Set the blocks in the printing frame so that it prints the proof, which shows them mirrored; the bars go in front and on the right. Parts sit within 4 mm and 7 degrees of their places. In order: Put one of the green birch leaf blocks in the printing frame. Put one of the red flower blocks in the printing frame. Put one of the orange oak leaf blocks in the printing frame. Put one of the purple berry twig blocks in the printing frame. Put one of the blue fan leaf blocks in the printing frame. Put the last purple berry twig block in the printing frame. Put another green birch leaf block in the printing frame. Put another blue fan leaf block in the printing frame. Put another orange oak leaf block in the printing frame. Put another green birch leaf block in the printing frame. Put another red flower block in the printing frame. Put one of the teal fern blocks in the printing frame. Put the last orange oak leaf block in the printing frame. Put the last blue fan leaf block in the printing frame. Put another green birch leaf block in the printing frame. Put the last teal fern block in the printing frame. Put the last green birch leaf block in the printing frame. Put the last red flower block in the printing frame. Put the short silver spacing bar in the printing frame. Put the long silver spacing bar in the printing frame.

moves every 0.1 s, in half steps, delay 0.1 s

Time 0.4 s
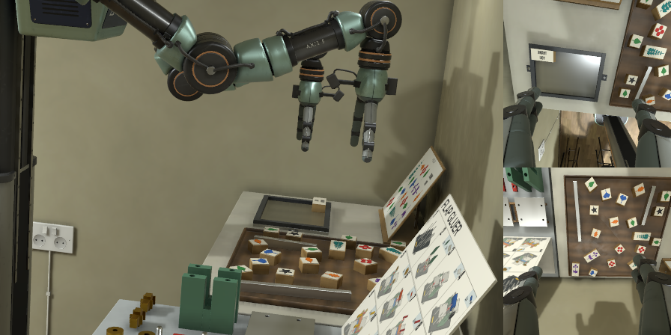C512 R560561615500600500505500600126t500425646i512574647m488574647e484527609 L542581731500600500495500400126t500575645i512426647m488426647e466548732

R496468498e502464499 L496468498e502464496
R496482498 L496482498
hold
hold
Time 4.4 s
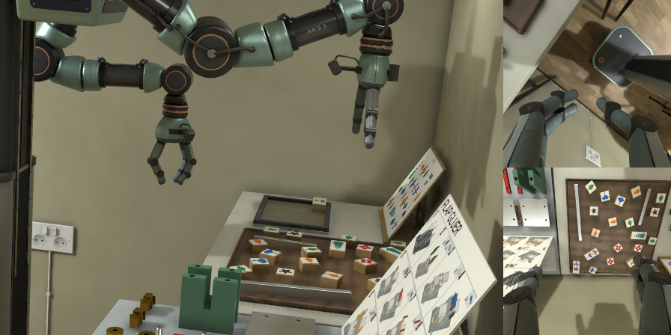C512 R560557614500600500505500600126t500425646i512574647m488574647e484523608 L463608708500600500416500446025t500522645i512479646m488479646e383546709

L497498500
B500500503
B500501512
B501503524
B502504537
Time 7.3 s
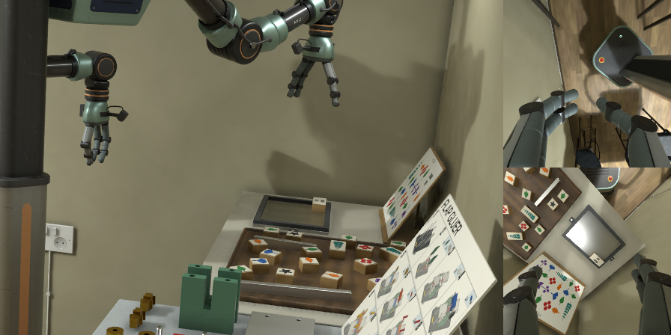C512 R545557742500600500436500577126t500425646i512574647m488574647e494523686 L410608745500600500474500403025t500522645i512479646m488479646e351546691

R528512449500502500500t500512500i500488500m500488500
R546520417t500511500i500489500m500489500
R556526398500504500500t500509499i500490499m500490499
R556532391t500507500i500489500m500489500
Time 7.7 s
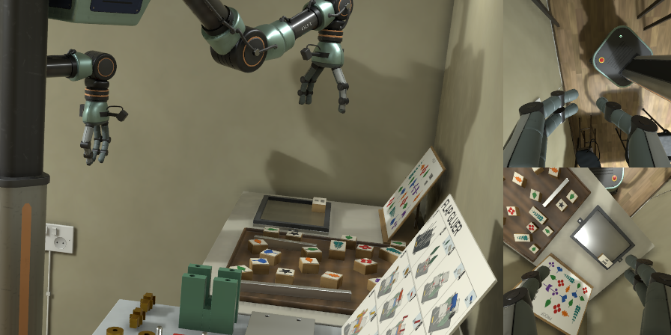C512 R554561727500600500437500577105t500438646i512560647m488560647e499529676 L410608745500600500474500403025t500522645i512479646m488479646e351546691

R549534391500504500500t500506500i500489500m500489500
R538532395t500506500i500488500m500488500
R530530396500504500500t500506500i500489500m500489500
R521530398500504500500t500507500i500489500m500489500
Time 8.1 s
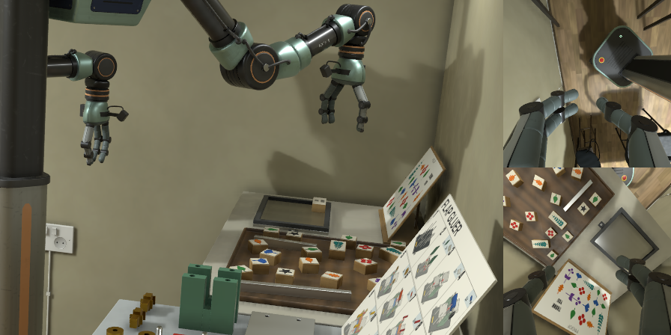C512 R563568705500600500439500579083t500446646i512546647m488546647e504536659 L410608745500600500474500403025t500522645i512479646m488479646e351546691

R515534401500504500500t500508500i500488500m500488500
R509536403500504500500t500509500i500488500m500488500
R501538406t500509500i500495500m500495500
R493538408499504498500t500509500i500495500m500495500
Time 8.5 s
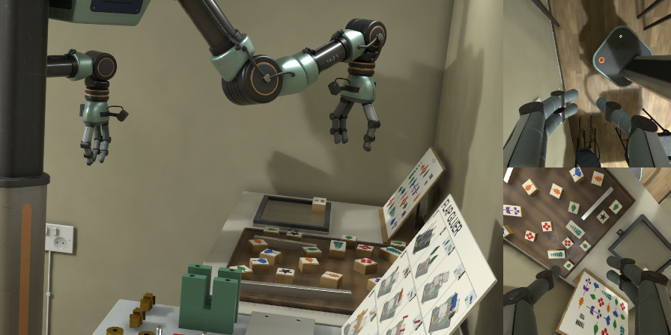C512 R565575686500600500441499581061t500456646i512534647m488534647e505541640 L410608744500600500474500403025t500522645i512479646m488479646e351546691

R486540409t500510500
R478542412500504500500t500502499i500496499m500496499
R471542416t500510498i500490498m500490498
R465544418500504500500t500502500i500499500m500499500
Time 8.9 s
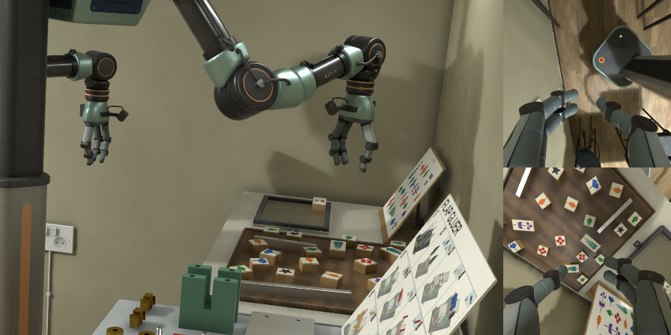C512 R562584668500600500443500582048t500464645i512529646m488529646e501543619 L410608744500600500474500403025t500522645i512479646m488479646e351546691

R459544420500504500500t500510498i500495499m500495499
R448546423500504500500t500500501i500504501m500504501
R441546427500504500500
R434548428
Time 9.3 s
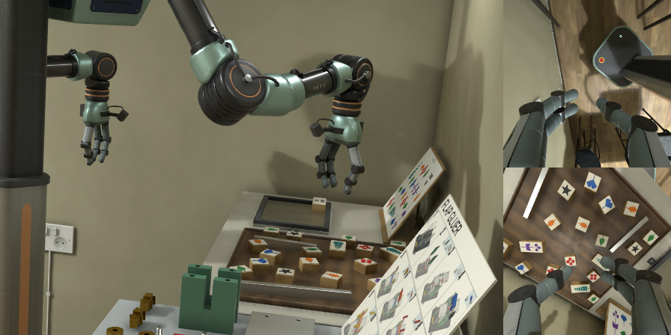C512 R554593654500600500445500583042t500469645i512528646m488528646e496542603 L411608744500600500474500403025t500522645i512479646m488479646e352546691

R427548428500504500500t500499500i500502500m500502500
R420548433
R412552435501504502500i500501500m500501500
R404552439
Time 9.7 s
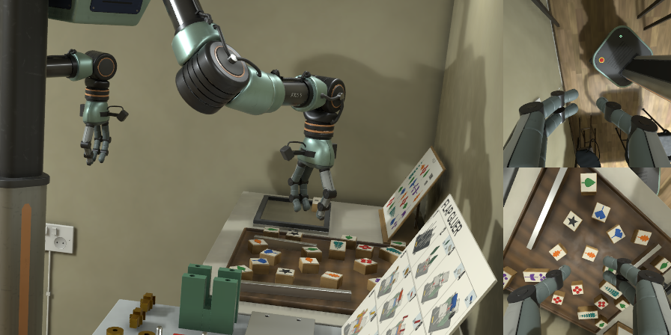C512 R536605638500600500447500585046t500468645i512531647m488531647e486531578 L410608744500600500474500403025t500522645i512479646m488479646e352546692

R400552440500504500500
R395552443
R396550450500502500500
R417538464
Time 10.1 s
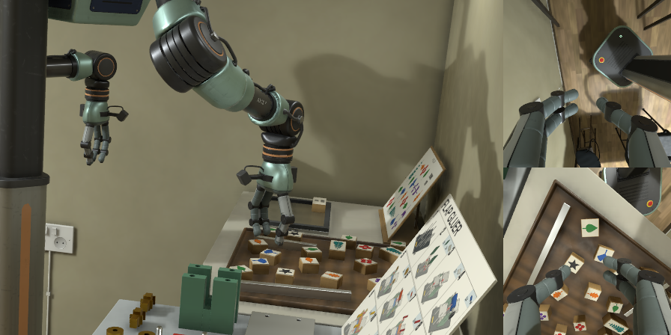C512 R516616626501600500449500586046t500467645i512531647m488531647e475523567 L410608744500600500474500403025t500522645i512479646m488479646e352546692

R446524477498502501500
R477510490
R493502498
hold
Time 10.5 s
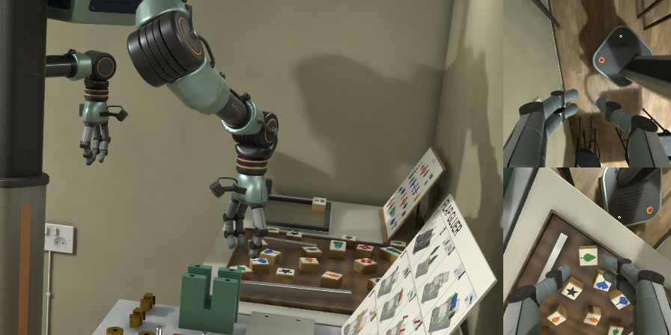C512 R509619623500600500450500586046t500467645i512531647m488531647e470522565 L410608744500600500474500403025t500522645i512479646m488479646e352546691

hold
hold
hold
R498498501
hold
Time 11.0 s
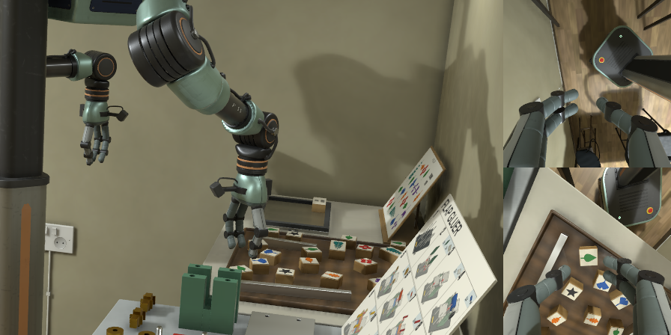C512 R509619623500600500450500586046t500467645i512531647m488531647e470522565 L410608744500600500474500403025t500522645i512479646m488479646e352546691

hold
R497524503
R495548504502500499500
R494552505
R497538503500500500500t500504500i500496500m500496500
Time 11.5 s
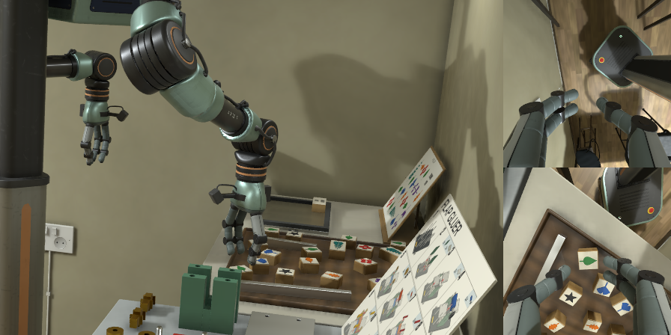C512 R508625623500600500450500586046t500467645i512531647m488531647e463530570 L410608744500600500474500403025t500522645i512479646m488479646e352546691

R498524501t500505500i500495500m500495500
R500512500t500505500i500495500m500495500
Rt500505500i500495500m500495500
Rt500501500i500499500m500499500
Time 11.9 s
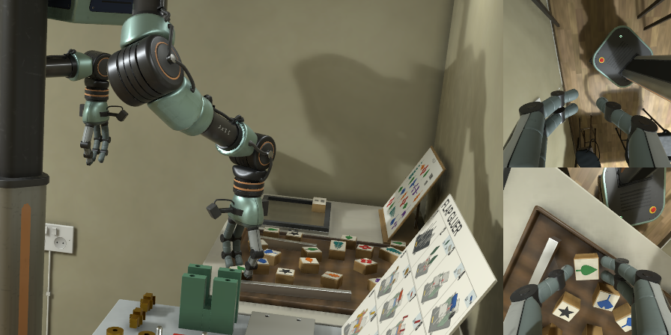C512 R508630623500600500450500586037t500472645i512526647m488526647e461532573 L410608744500600500474500403025t500522645i512479646m488479646e352546691

Rt500507498i500495499m500495499
R498496501t500514496i500489497m500489497
R498484501t500519494i500485496m500485496
R498468501t500516494i500487496m500487496
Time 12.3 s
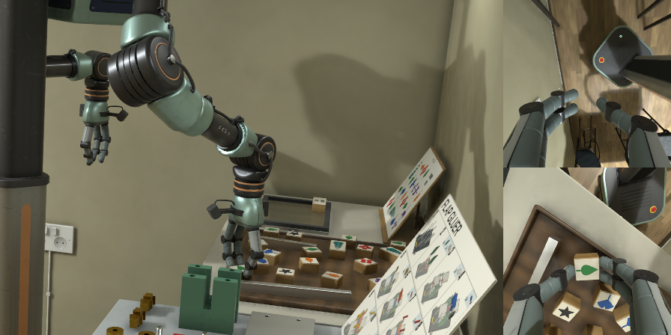C512 R508630623500600500450500586031t500476645i512524646m488524646e462532572 L410608744500600500474500403025t500522645i512479646m488479646e352546691

R500446500t500515495
R500432500t500513496i500489497m500489497
R500448500t500512496i500490497m500490497
R498480501t500511497
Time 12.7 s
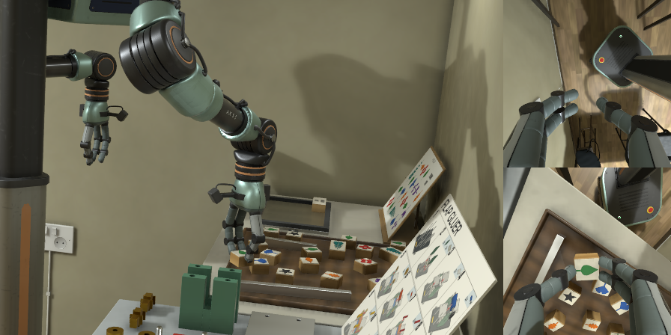C512 R508619623500600500450500586030t500476645i512523646m488523646e470521565 L410608744500600500474500403025t500522645i512479646m488479646e352546691

Ri500491498m500491498
Rt500510497
Rt500510497i500492498m500492498 B501500501
Rt500509497 B508504506
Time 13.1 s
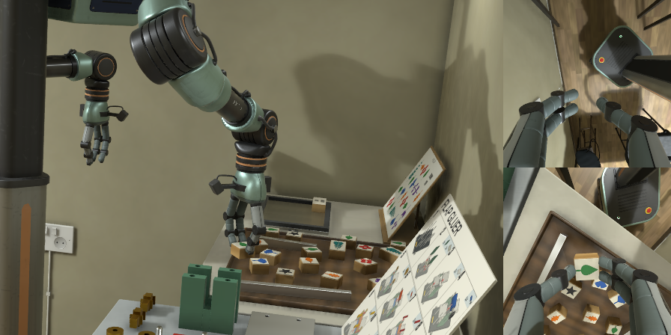C512 R508618623500600500450500586031t500476645i512524646m488524646e471521565 L410608744500600500474500403025t500522645i512479646m488479646e352546691

B521510516
Rt500509498i500493498m500493498 B535518528
B546524537
B552528541
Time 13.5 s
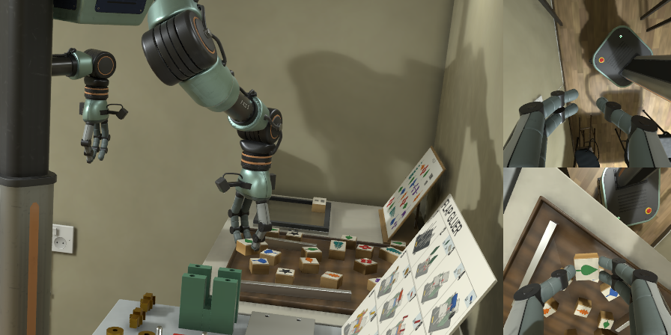C512 R514618637500600501445499584031t500475645i512524646m488524646e482522582 L410608753500600501480501402025t500522645i512479646m488479646e355546701

B551527540
Rt500508497 B544523535
Rt500508498 B532517527
Ri500494499m500494499 B517509515
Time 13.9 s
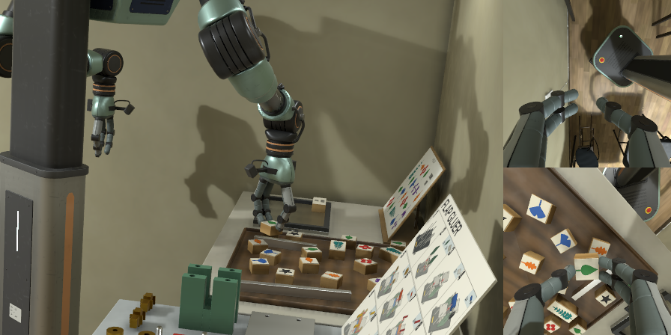C512 R525618673500600499436500577031t500475645i512523646m488524646e498521610 L409609777499600499490499400025t500522645i512479646m488479646e359546714

hold
hold
Rt500507498
R501500502
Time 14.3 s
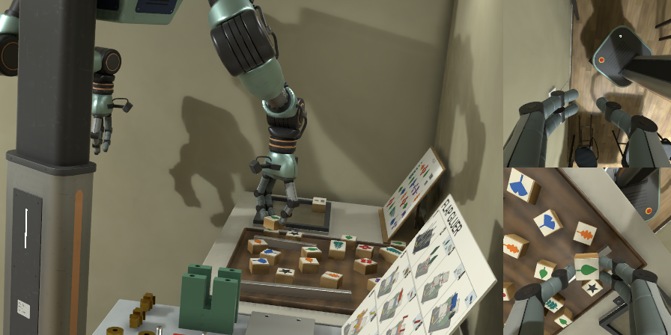C512 R525618675500600500435500576031t500475645i512524647m488524647e499521611 L407608777500600500492500400025t500522645i512479646m488479646e359546715

Rt500506498i500495498m500495498
hold
Rt500505499
Rt500507498
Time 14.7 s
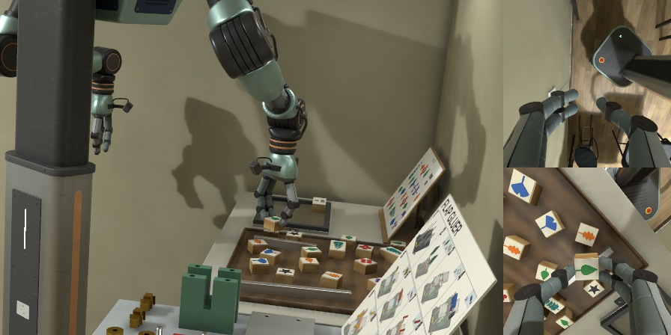C512 R526618676500600500435500576031t500475645i512524646m488524646e499521612 L408608778500600500492500400025t500522645i512479646m488479646e359546715

Rt500509497i500493498m500493498
Rt500510497
R501498504500504500500t500510497i500492498m500492498
R506496521500516500500t500510497
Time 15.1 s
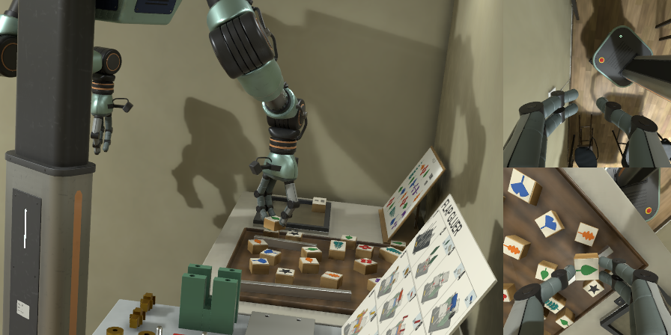C512 R525618676500600500435500576031t500475645i512523646m488523646e499521612 L408608777500600500492500400025t500522645i512479646m488479646e359546715

R514494540500534500500
R522492562500554500500
R528492575500568500500
R531492583500576500500
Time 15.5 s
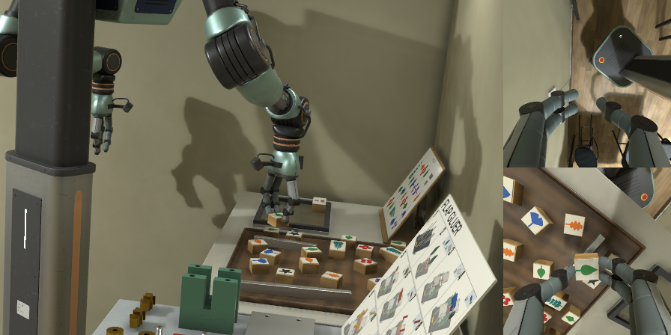C512 R529617685500600501459499591031t500475645i512523646m488523646e495533620 L408608778500600500492500400025t500522645i512479646m488479646e359546715

R533494586500578500500
R532496585499576498500
R532498585499576498500
R532498585500578500500
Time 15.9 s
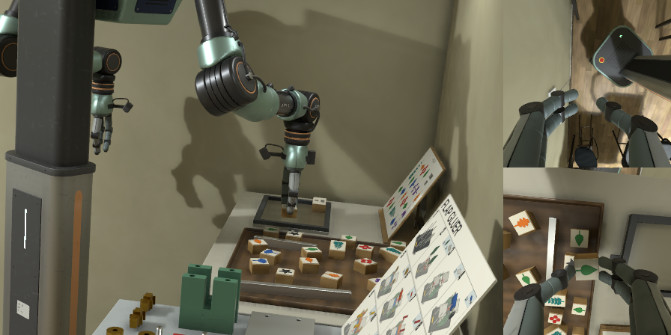C512 R536616702500600500513500599031t500475645i512523646m488523646e492547640 L408608778500600500492500400025t500522645i512479646m488479646e359546715

R532500585500578500500
R532502585500576500500
R531502583502576499500
R532504585502578499500
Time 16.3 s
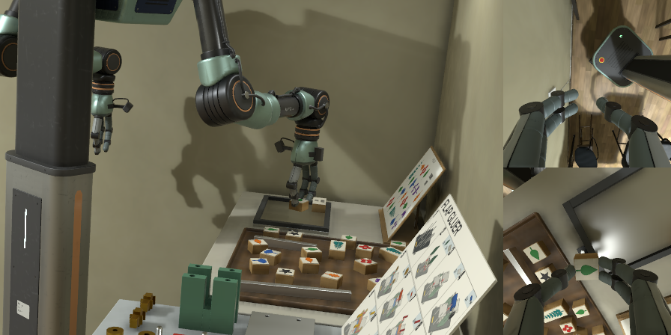C512 R543617720499600500563500578031t500475645i512523646m488523646e494554661 L408608778500600500492500400025t500522645i512479646m488479646e359546715

R533506582500576500500
R533506582500576500500
R532508585500578497500
R531510583500576497500
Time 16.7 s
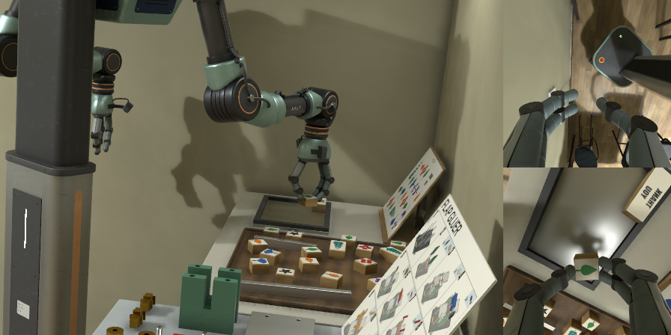C512 R550618737499600500594501534031t500475645i512523646m488523646e498554680 L408608778500600500492500400025t500522645i512479646m488479646e359546715

R528510575500570500500
R520506553500550500500
R512502531502532499500
R504500512
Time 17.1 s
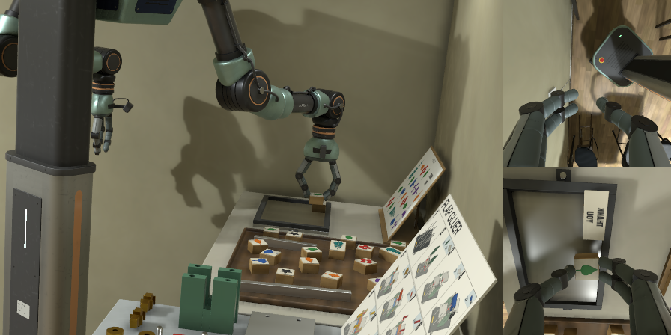C512 R555621750499600500600501495031t500475645i512523646m488523646e502551692 L408608778500600500492500400025t500522645i512479646m488479646e359546715

hold
hold
hold
R500514500
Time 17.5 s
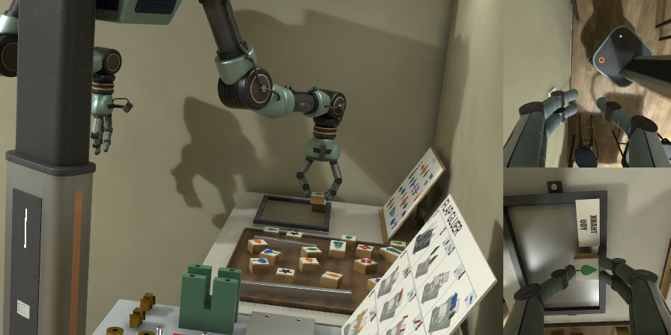C512 R556621752500600500599500489031t500475645i512523646m488523646e502550694 L408608778500600500492500400025t500522645i512479646m488479646e359546715

R501528502
R503532503
R504528505
R504520505
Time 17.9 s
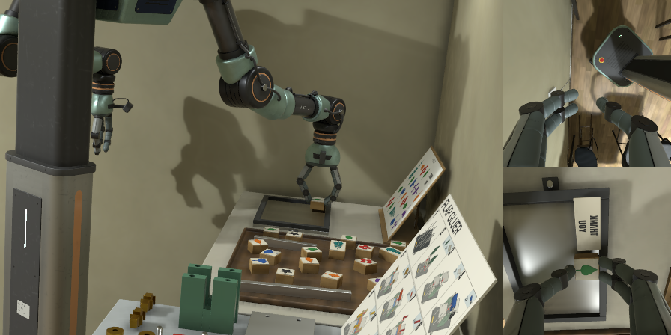C512 R556625752500600500599500489031t500475645i512523646m488523646e503549696 L408608778500600500492500400025t500522645i512479646m488479646e359546715

R505510503
R504502502
R504500502500502500500t500508498i500494499m500494499
Rt500503500i500498500m500498500
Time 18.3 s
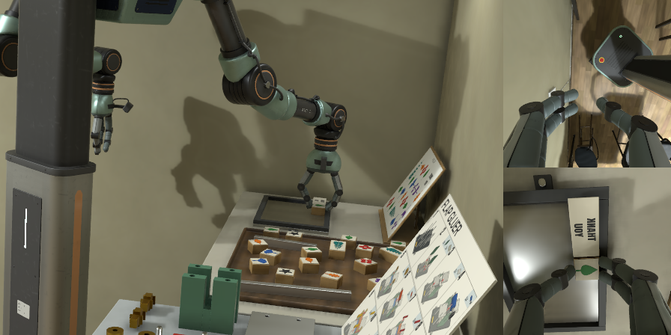C512 R557629753500600500599500489031t500475645i512523646m488523646e505548698 L408608778500600500492500400025t500522645i512479646m488479646e359546715

R500498500t500499500i500501500m500501500
Rt500498500i500502500m500502500
R499496498t500497500i500504500m500504500
R497488497t500497500i500504500m500504500
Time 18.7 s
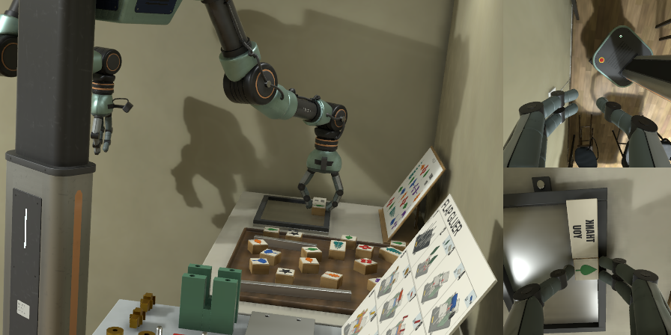C512 R558629753500600500599500488035t500473646i512525646m488525646e505547698 L408608778500600500492500400025t500522645i512479646m488479646e359546715

R497476497
R499460498t500498500i500502500m500502500
R497452500
R496466498i500501500m500501500
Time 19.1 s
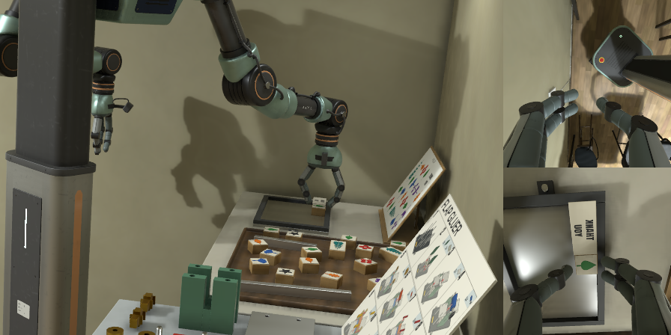C512 R558623753500600500599500488041t500470646i512528647m488528646e504549696 L408608778500600500492500400025t500522645i512479646m488479646e359546715

Ri500501500m500501500
R499498498
hold
R502498496t500498500i500502500m500502500
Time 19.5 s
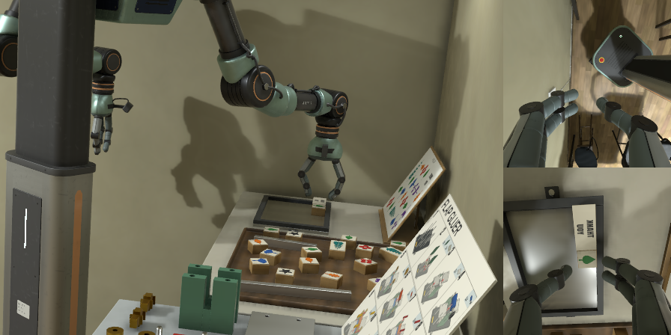C512 R557621753500600500599500488043t500470646i512529647m488529647e504549696 L408608778500600500492500400025t500522645i512479646m488479646e359546715

R507492474500508500500
R513488446500516500500
R524484412500528500500
R531482385500536500500
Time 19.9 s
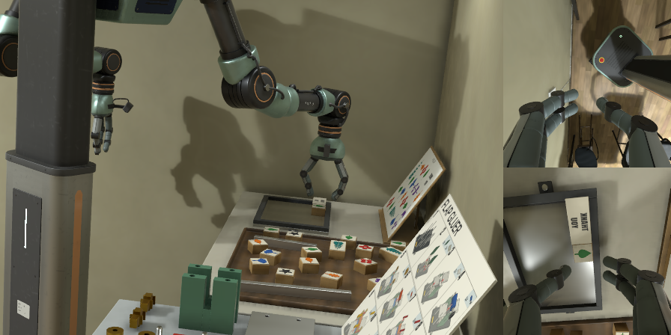C512 R559619746500600500598500481046t500468646i512531647m488531647e505550687 L408608778500600500492500400025t500522645i512479646m488479646e359546715

R536480373500540500500
R536482373500540500500
R535486374500540500500
R535488374500542500500
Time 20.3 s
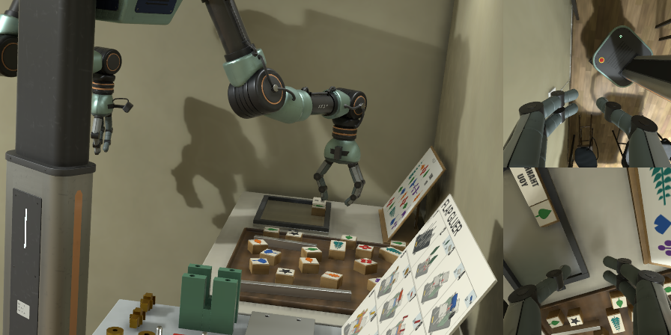C512 R567616721500600500589500454046t500468646i512531647m488531647e511548663 L408608778500600500492500400025t500522645i512479646m488479646e359546715

R536490373500542500500
R536494373500542500500
R535498374500540500500
R535500374500540500500
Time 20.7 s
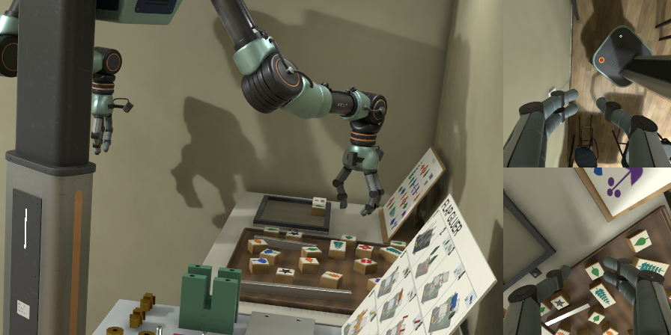C512 R575615695500600500572500430046t500468646i512531647m488531647e517536642 L408608778500600500492500400025t500522645i512479646m488479646e359546715

R533502373500540500500
R534504377500540500500
R534506377500540500500
R534510377500540500500
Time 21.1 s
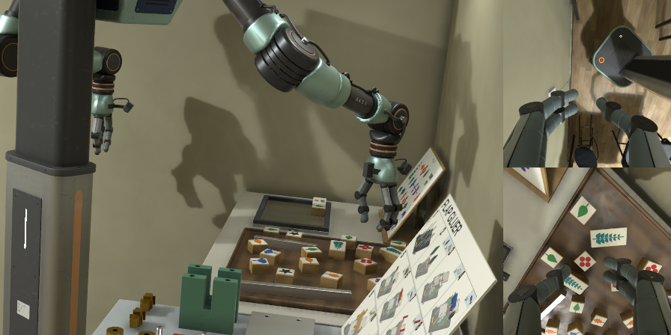C512 R582616669500600500549500413046t500468646i512531647m488531647e522523629 L408608778500600500492500400025t500522645i512479646m488479646e359546715

R533512378500538500500
R532514384499538498500
R523510414499528498500
R513506446499518498500
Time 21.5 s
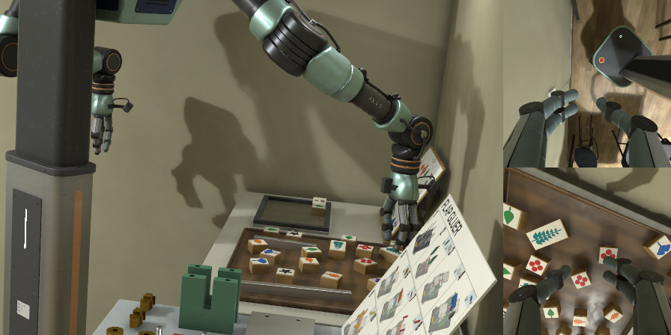C512 R589619645500600500523500403046t500468646i512531647m488531647e524519627 L408608778500600500492500400025t500522645i512479646m488479646e359546715

R505502478
hold
hold
R497496503500500500500
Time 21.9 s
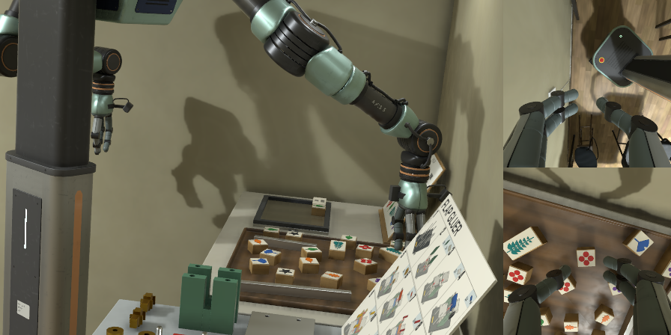C512 R591619641500600500519500402046t500468646i512531647m488531647e524519628 L408608778500600500492500400025t500522645i512479646m488479646e359546715

hold
R497498500
R497502500
R497524500
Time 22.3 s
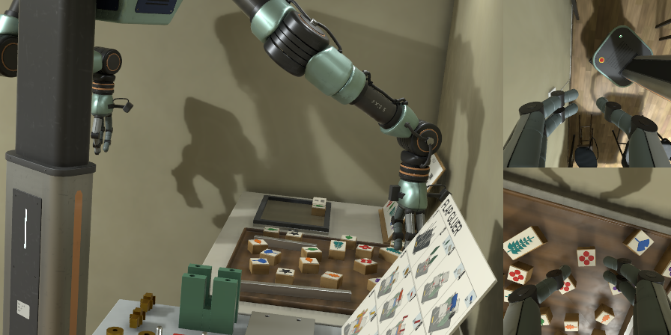C512 R591620640500600500518500402046t500468646i512531647m488531647e524519628 L408608778499600500492500400025t500522645i512479646m488479646e359546715

R498544501
R497550503
R497538503t500505500i500496500m500496500
R497524500i500495500m500495500
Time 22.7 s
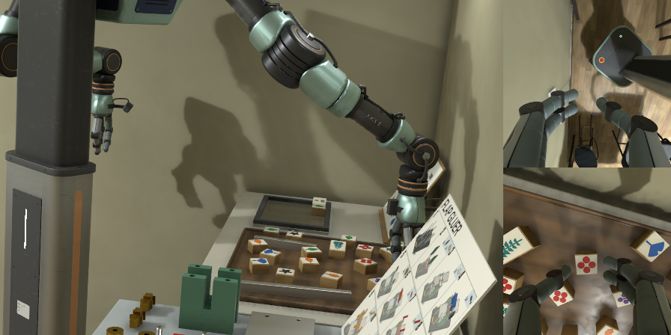C512 R590629641500600501518501402045t500469646i512530647m488530647e524527636 L408608778500600500492500400025t500522645i512479646m488479646e359546715

R497510500t500506500i500495500m500495500
R497502500t500505500i500495500m500495500
Rt500503499i500498500m500498500
Rt500510497i500493498m500493498
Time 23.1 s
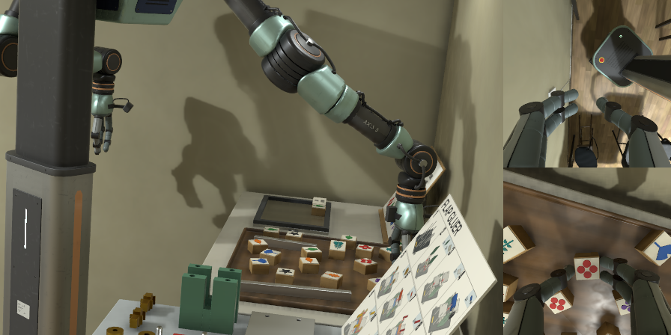C512 R590630641500600500519500402034t500474646i512525647m488525647e524528637 L408608778500600500492500400025t500522645i512479646m488479646e359546715

R498496501t500516495i500489497m500489497
R500484500t500515495i500488497m500488497
R499468498
R499454498t500512496i500489497m500489497
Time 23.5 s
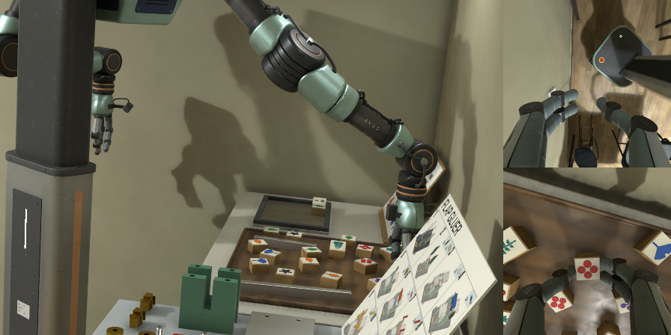C512 R591628641500600500518500402030t500477645i512524646m488524646e524526635 L408608778499600500492500400025t500522645i512479646m488479646e359546715

R497450500t500511497i500490498m500490498
R496464501t500510497i500491498m500491498
Ri500492498m500492498
Rt500509497i500493498m500493498
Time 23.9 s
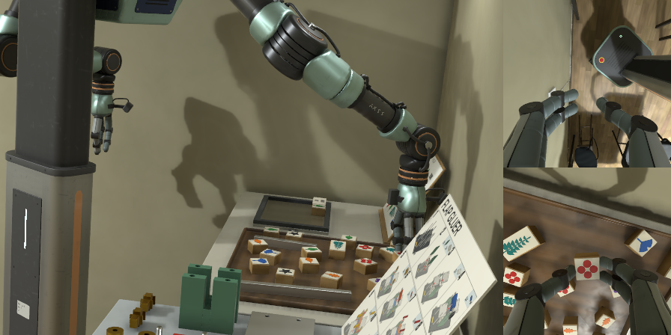C512 R590621641500600500519500402031t500476645i512524646m488524646e524521629 L408608778500600500492500400025t500522645i512479646m488479646e359546715

Rt500508497
R497498505t500507498i500494498m500494498
R490494526500492500500
R479492553500480500500t500509497i500493498
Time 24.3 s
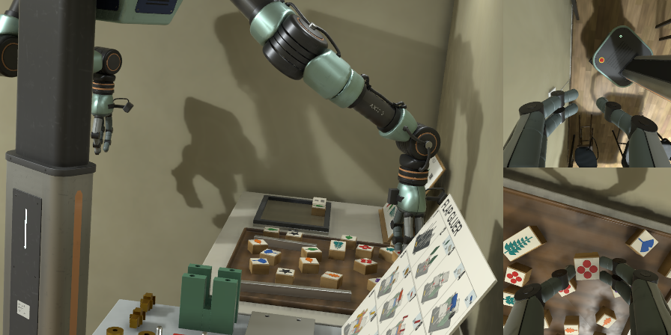C512 R590621643500600500520500402031t500476645i512524646m488524646e523521628 L408608778499600500492500400025t500522645i512479646m488479646e359546715

R465488587500468500500t500510497m500493498
R458488614500460500500i500492498m500492498
R454488627500456500500t500511497
R452490631500454500500
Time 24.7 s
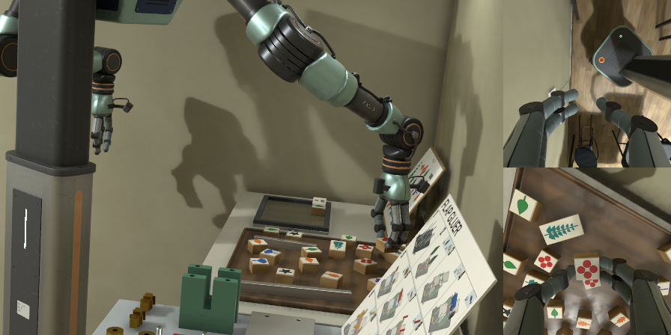C512 R582619663500600500545500411031t500476645i512524646m488524646e521524629 L408608778499600500492500400025t500522645i512479646m488479646e359546715

R453492630500454500500
R454494627500454500500t500510497
R452494631501454502500
R452496629500454500500
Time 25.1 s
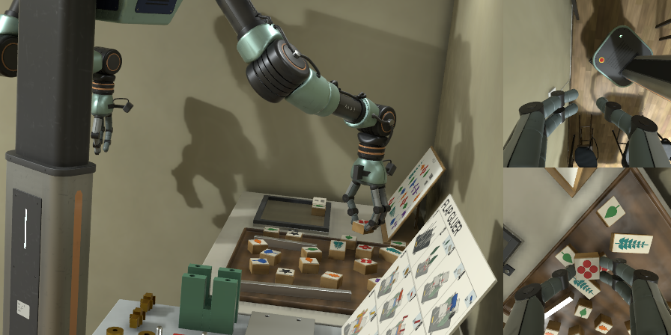C512 R573618690500600500571500430031t500476645i512524646m488524646e515537640 L408608778499600500492500400025t500522645i512479646m488479646e359546715

R452500629500454500500
R452502626500456500500
R452504629500456500500
R451506630500454500500
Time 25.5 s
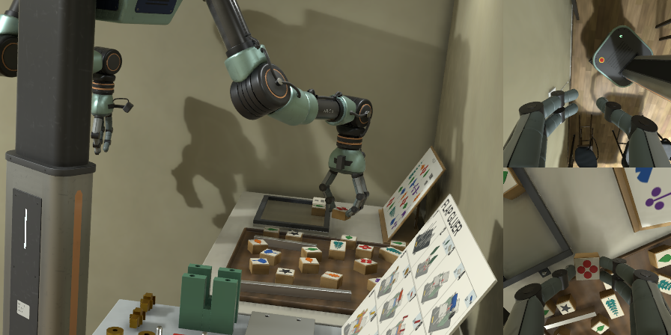C512 R563619716500600500590500456031t500476645i512524646m488524646e508549661 L408608778499600500492500400025t500522645i512479646m488479646e360546715

R454508625500456500500
R458508614502458499500
R467506586502468499500
R479506553500480500500
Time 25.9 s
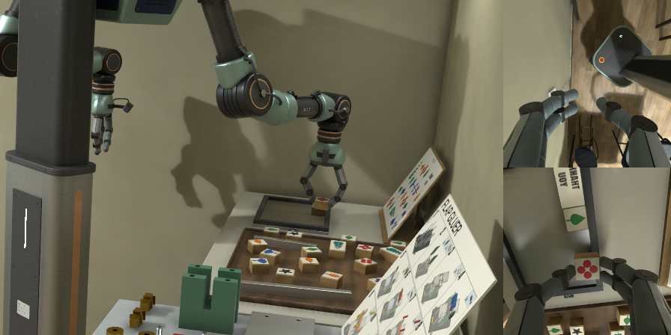C512 R555621740500600500599500484031t500476645i512524646m488524646e501553682 L408608778500600500492500400025t500522645i512479646m488479646e360546715

R492516522
R499528506
R504532499
R505528503
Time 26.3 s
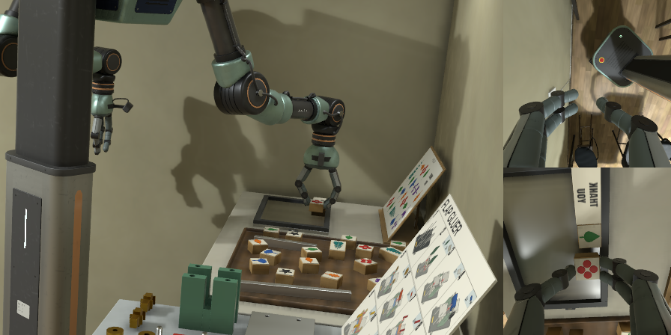C512 R555626743500600500599500487031t500476645i512524646m488524646e501552687 L408608778500600500492500400025t500522645i512479646m488479646e359546715

R505520506502500499500
R504510505
R504502505
R503500503t500507498i500494499m500494499
